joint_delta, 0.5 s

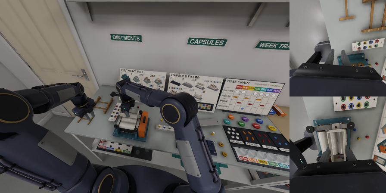R joints -46 62 4 58 -18 76 -35, 443 197 161, 0 0 -100, 100 0 0, 47. L joints -1 7 -31 105 -16 60 53, 352 420 175, 0 0 -100, 97 -26 0, 22. Torso joints 589. Base. Camera 54 17 707, 71 13 -69, 18 -98 0

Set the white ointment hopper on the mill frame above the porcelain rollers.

R502500501505501494500490 B500500500
